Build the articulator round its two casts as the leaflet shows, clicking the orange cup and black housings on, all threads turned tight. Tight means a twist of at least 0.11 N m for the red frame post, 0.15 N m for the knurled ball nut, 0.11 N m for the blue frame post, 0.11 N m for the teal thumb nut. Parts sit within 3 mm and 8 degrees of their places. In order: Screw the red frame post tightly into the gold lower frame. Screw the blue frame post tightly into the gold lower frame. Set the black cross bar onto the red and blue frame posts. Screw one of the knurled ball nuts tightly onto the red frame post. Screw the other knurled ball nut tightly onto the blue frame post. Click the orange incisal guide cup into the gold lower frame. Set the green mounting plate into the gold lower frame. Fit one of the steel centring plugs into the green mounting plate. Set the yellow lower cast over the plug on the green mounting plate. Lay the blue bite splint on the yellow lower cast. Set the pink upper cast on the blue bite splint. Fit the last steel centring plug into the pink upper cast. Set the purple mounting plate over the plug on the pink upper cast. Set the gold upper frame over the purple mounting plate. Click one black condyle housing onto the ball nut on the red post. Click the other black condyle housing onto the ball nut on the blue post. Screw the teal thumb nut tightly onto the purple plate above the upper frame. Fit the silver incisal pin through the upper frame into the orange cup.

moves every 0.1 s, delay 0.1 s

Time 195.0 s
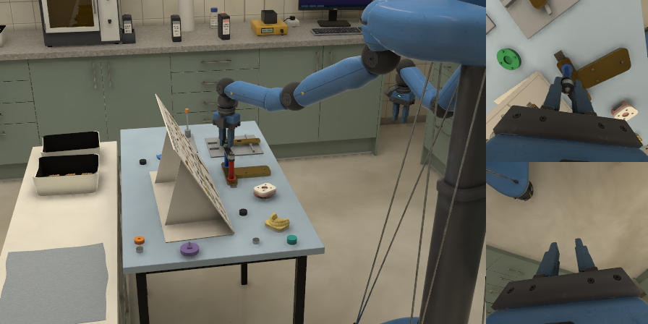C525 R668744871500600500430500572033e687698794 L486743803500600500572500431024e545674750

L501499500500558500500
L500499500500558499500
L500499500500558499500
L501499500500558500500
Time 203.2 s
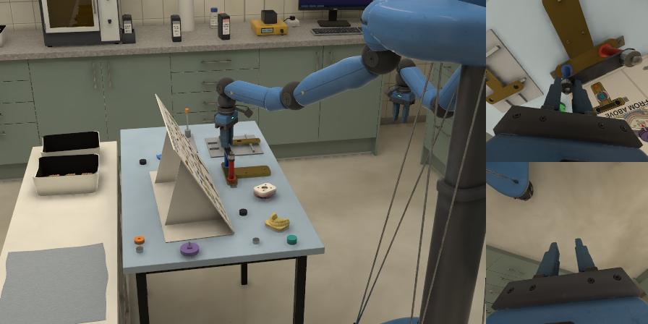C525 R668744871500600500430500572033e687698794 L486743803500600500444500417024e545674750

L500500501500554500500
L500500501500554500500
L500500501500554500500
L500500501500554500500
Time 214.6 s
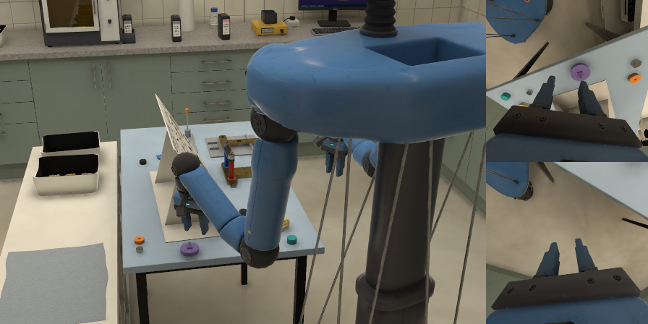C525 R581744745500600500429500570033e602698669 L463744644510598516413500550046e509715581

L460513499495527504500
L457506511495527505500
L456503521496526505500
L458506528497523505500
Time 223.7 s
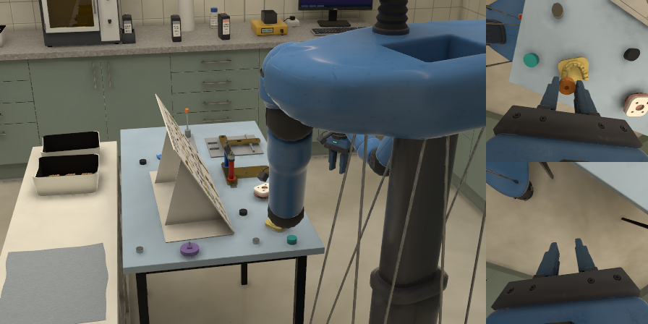C525 R586744753500600500426500568033e610699677 L535750694500600499454500589031e532707616

B506455518
B506450520
B507447521
B507444522
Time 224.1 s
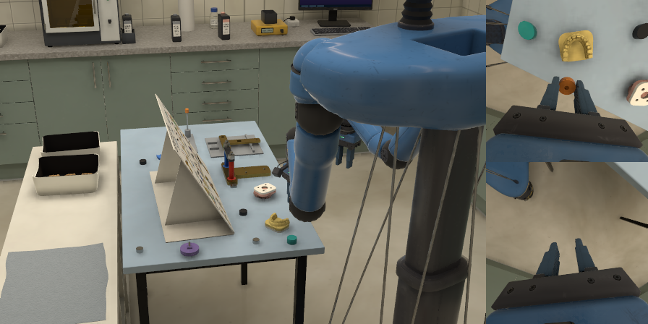C525 R594744765500600500422500563033e623698691 L547750703500600500449500586031e549707625

B508441523
B508439524
B508439525
B508438525
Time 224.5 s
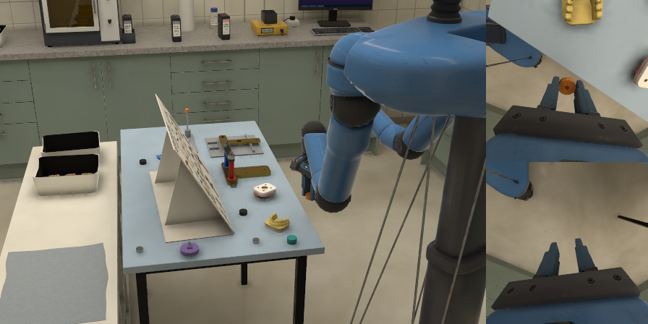C525 R603744781500600500418500557033e637698710 L560750716499600499442500582031e568707638

B508438524
B508439524
B508442524
B507444522
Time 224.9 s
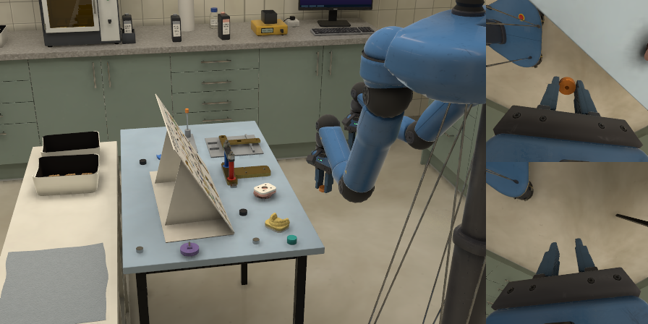C525 R610744798500600500414500551033e649698729 L573750730499600499436500577031e586707653

B507447521
B506451520
L499500499 B506455518
B505460516
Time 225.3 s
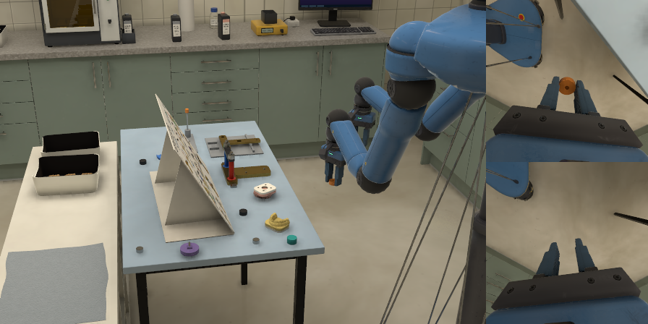C525 R615744812500600500411500545033e658698746 L582750742500600499432500573031e600707666

B504465514
B503471511
B503477509
B502483507
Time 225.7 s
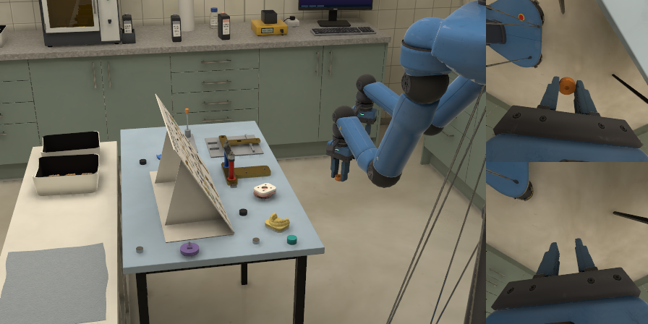C525 R618744821500600500409500542033e663698756 L587750749499600499429500570031e608707674

B501490504
hold
B501499500
B502499499
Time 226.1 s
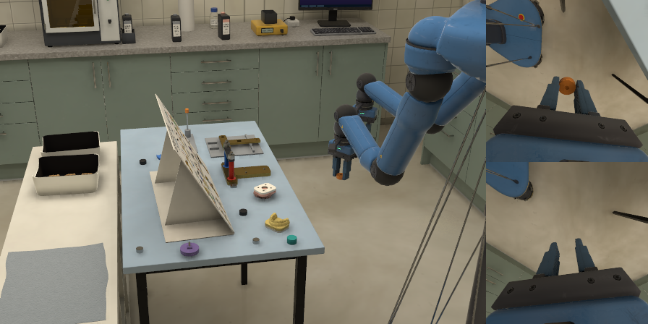C525 R618744822500600500409500541033e664698758 L588750751500600499429500570031e609707675

B504498499
B507497498
B509495497
B510494497
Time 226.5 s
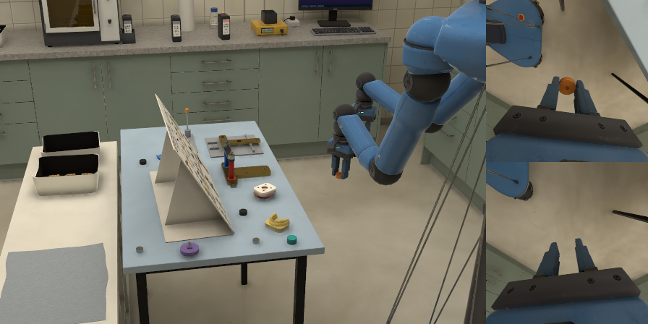C525 R618744825500600500409500542033e664698761 L588750754500600499429500570031e608707679

B511493497
B513493496
B515492495
B516491494
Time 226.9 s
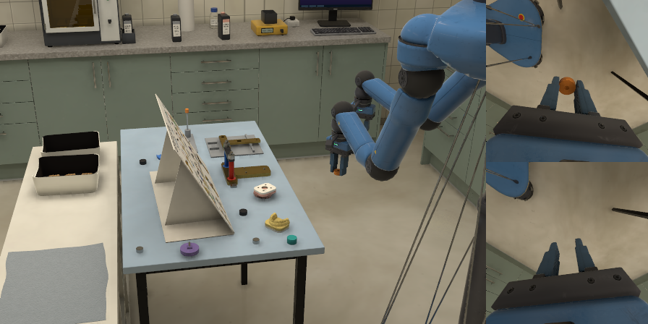C525 R619744832500600500410500543033e663698767 L587750761500600499430500571031e607707686

B518490494
B520490494
B521489494
B522488493
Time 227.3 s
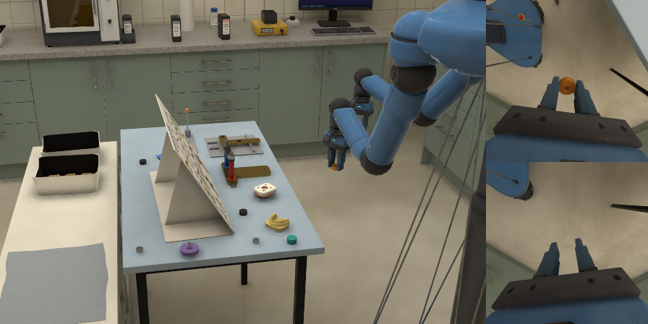C525 R619744843500600500411500545033e662698777 L586750772500600499431500573031e604707696

B524487492
B525486492
B526485492
B528485492
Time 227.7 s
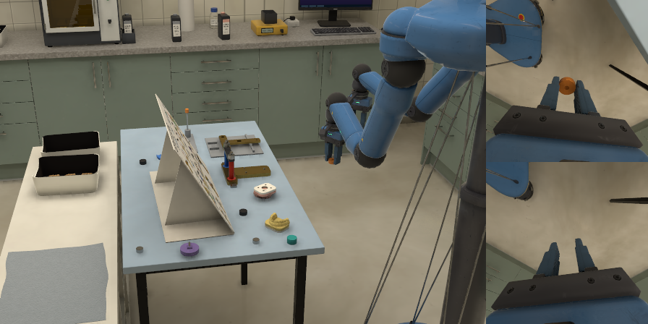C525 R620744854500600500412500547033e662698786 L585750784500600499433500574031e602707707

B529484491
B529483490
B530483490
B532483490
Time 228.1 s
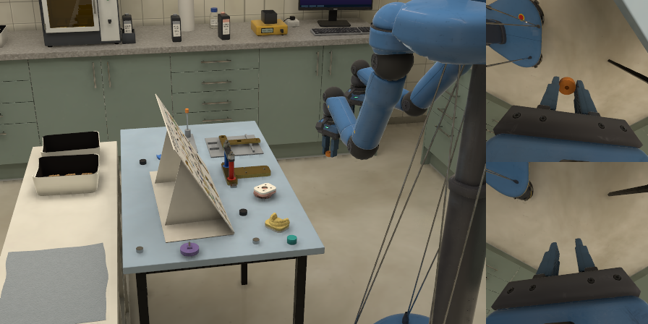C525 R621744872500600500413500549033e661698804 L585750804500600499435500576031e599707727

B533482490
B533482490
B533482490
B534481489
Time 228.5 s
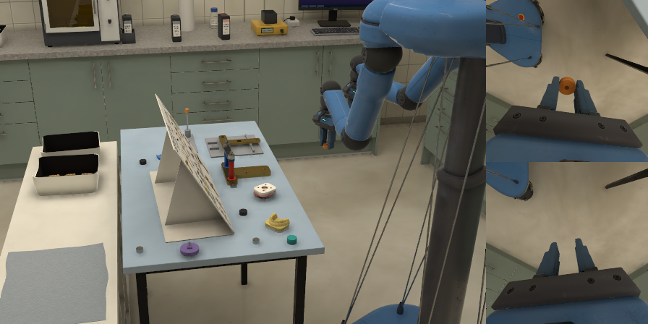C525 R623744890500600500415500552033e661698820 L584750822500600499438500578031e596707745

B535480489
B535481489
B535481489
B536480489
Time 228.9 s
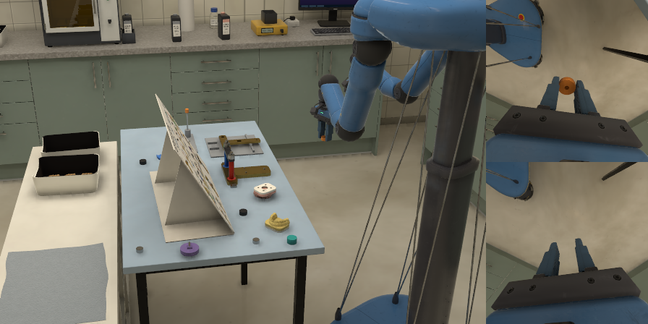C525 R626744909500600500417500555033e661698838 L585750843500600499440500580031e594707765

B536480489
B536480488
B536480488
B536480489
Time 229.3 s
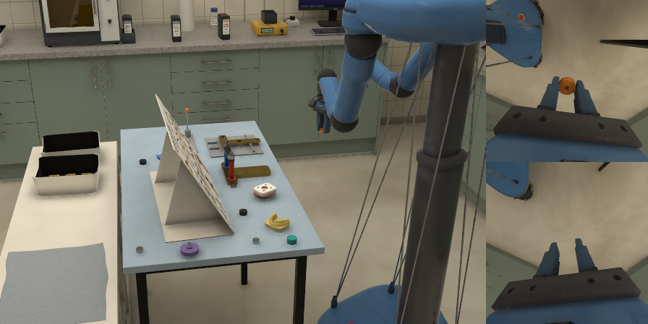C525 R630744928500600500419500558033e663698856 L586750863500600499443500582031e593707786

B535481489
B535481489
B535481489
B534481489
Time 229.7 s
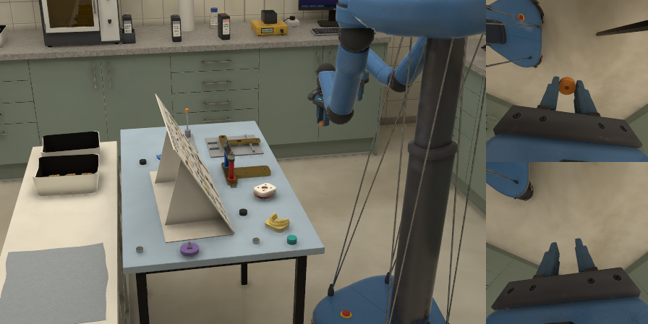C525 R634744946500600500421500561033e664698874 L588750884500600499446500584031e592707806

B533481489
B533481490
B533482490
B532483490
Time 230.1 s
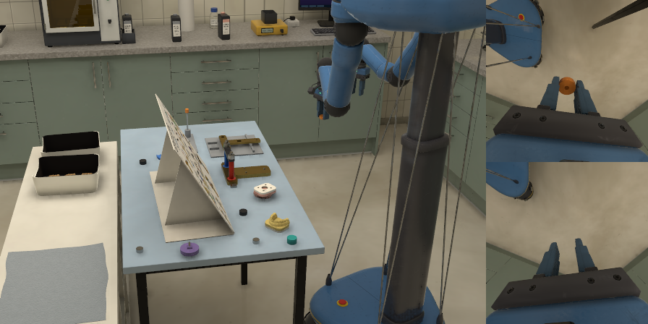C525 R639744964500600500423500563033e666698890 L591750903499600499449500586031e592707825

B530483490
B529484491
B528485491
B528485491
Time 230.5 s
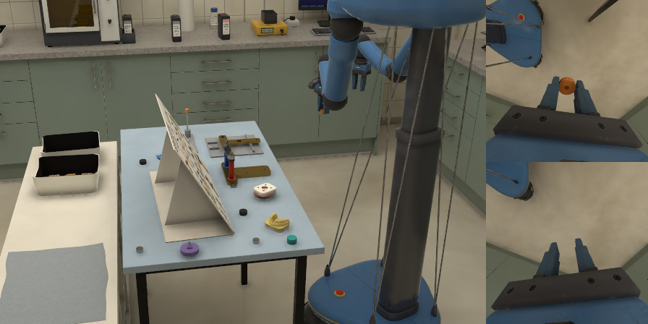C525 R643744979500600500425500566033e669698905 L593750919499600499452500588031e592707841

B526485492
B525486493
B524487493
B523488493
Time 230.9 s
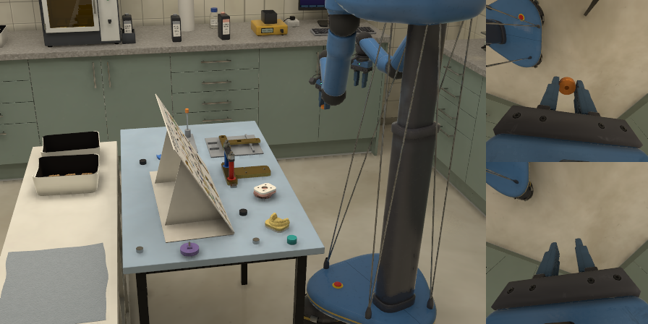C525 R647744993500600500426500567033e671698917 L596750934499600499454500589031e593707856

B521489493
B519489494
B518490494
B516491495
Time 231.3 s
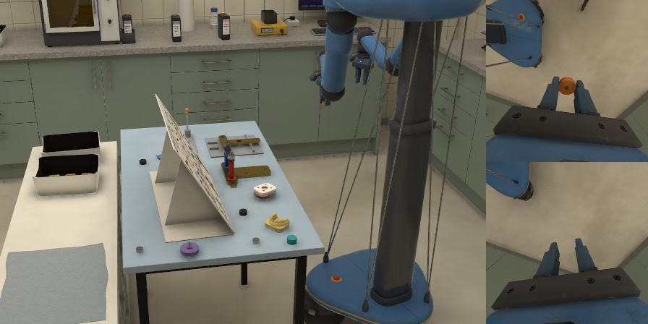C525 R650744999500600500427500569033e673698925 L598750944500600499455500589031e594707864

B514492495
B513493496
B512494497
B510495497
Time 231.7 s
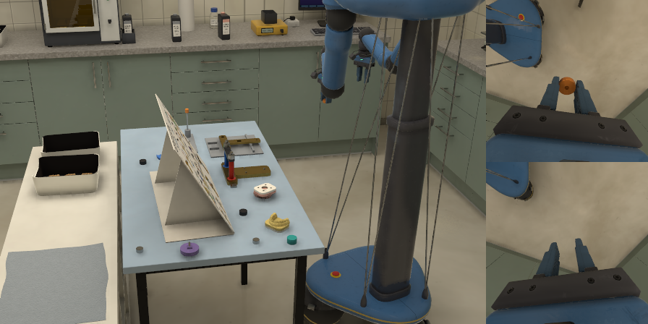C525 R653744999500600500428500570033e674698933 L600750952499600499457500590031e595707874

B508496497
B506497498
B504497499
B502498499
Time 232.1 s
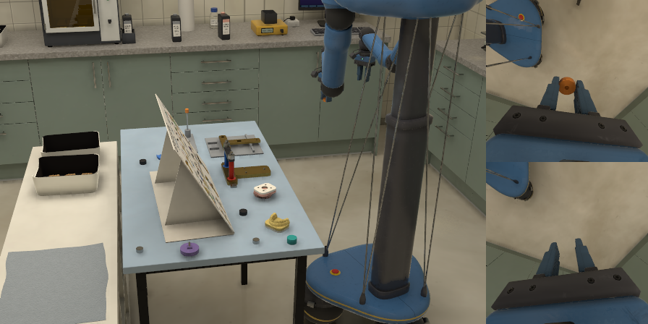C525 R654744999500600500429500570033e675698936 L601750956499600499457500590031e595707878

hold
hold
hold
hold
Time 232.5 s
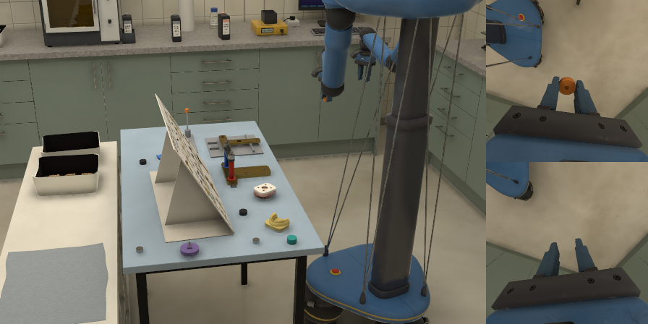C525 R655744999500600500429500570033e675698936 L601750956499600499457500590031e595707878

hold
hold
L493500495500498500500
L484500490500495500500
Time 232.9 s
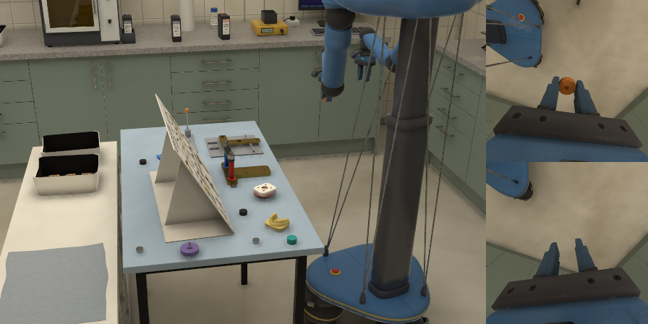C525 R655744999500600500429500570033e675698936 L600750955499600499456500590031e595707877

L475500485500493500500
L468501480500491500500
L462502476500489500500
L457502474500488500500
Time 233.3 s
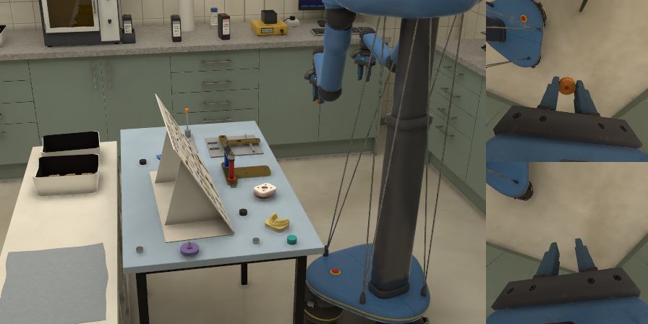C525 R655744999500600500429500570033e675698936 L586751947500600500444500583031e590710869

L456502472500487501500
L456502470499486501500
L457502469499486500500
L457502468500486500500
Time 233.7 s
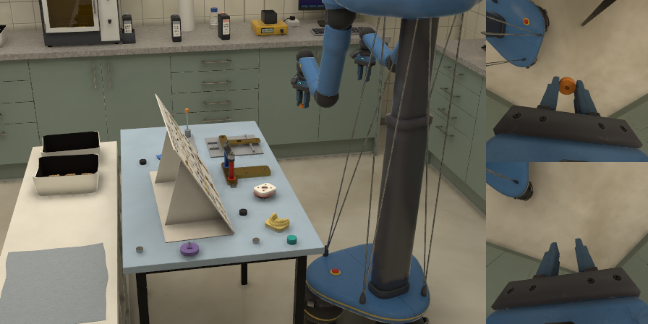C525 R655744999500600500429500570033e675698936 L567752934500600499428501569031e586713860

L458502467500486501500
L459502466500486501500
L461502464499486501500
L463502462499485501500
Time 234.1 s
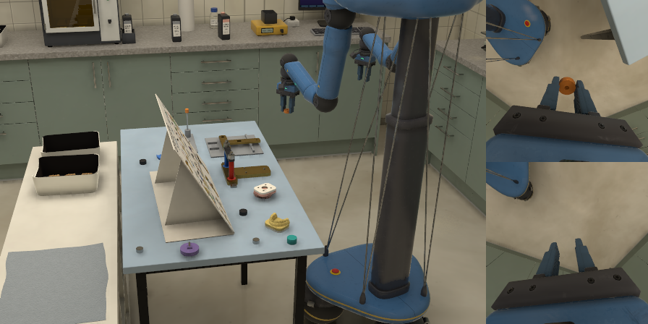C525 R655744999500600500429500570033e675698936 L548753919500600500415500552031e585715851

L465502460500485500500
L467502459500485500500
L470502457499485501500
L472502454499484501500
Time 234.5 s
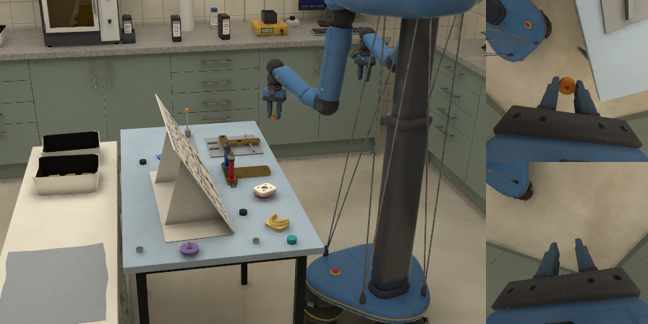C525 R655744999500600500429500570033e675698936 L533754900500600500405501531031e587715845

L475502453500484501500
L478502451499485500500
L481502450499485500500
L485502449499484501500
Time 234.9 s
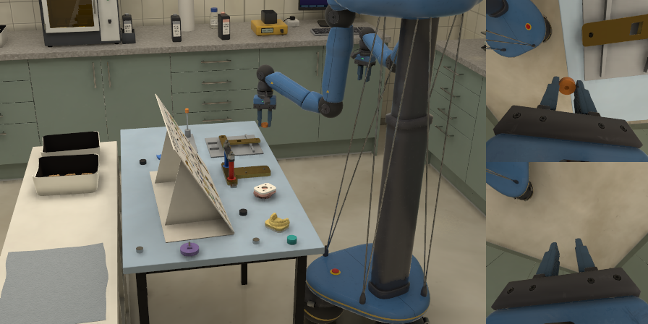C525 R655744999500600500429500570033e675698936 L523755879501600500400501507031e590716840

L488502448499484501500
L490502448499485500500
L493502447499486500500
L496502447499486500500
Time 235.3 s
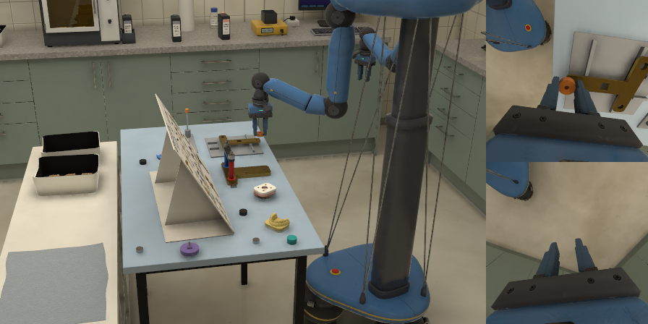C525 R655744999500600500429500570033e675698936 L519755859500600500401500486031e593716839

L498502447499486500500
L499502446499486500500
L501502446499486500500
L503502447499486500500
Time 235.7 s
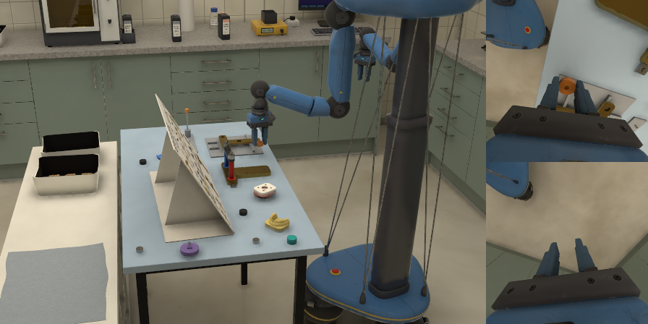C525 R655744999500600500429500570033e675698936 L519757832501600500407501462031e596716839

L504502447499486500500
L504502447499487500500
L504502451499488500500
L505501457499490500500
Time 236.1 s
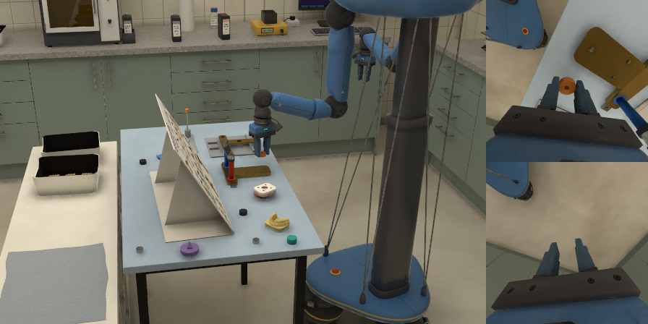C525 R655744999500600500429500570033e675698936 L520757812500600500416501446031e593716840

L504501464499492500500
L503503472499493500500
L501506482499495500500
L500507491
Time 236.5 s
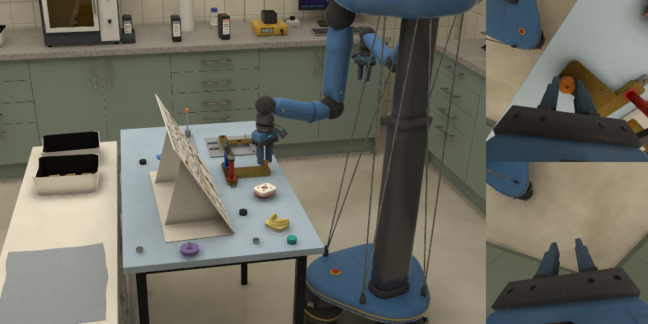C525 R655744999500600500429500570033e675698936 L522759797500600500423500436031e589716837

L500505497
L500501499500500500500
L500500500
hold
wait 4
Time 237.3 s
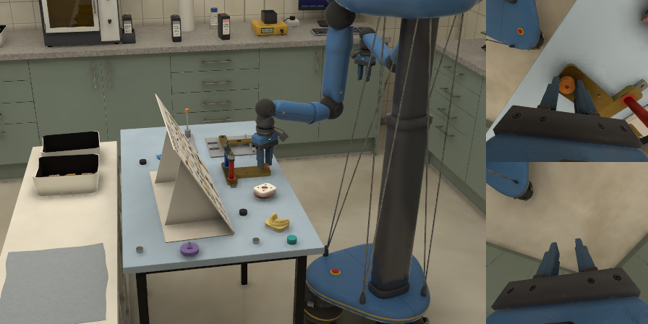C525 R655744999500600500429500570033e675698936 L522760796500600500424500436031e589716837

L500501499
L500502498
L500502499
hold
hold
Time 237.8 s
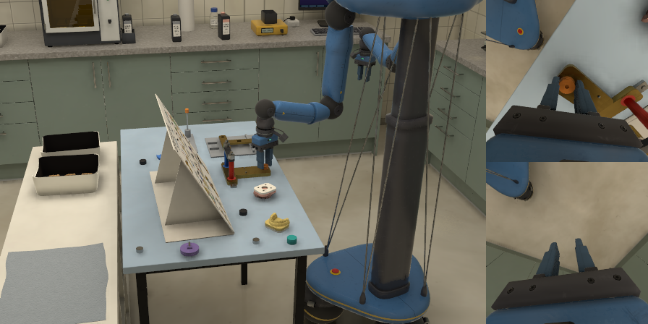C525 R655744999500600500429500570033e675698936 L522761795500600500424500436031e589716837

L500501500
L500503500
L500505500
L500506500
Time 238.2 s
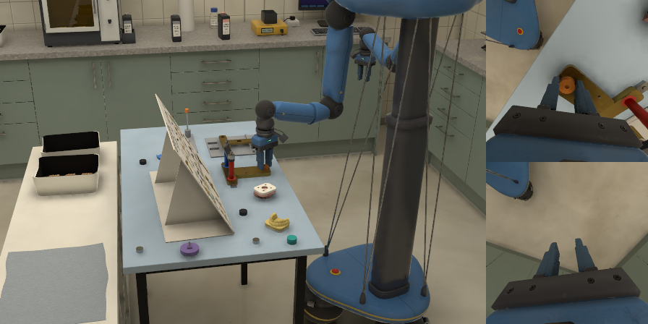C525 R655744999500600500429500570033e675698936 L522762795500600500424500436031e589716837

L500508500
L500510500500500499500
L500510500
hold
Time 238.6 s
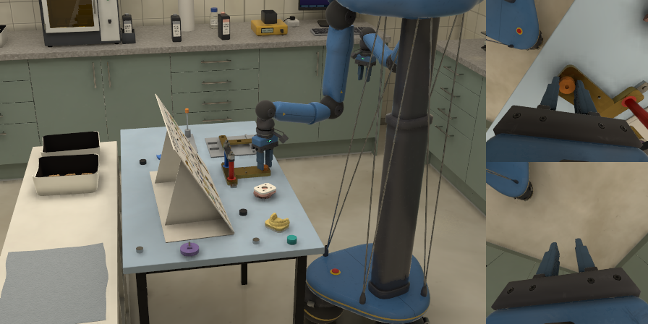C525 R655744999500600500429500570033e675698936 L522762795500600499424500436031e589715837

hold
L500506500
L500502500
L500499500
L500497500
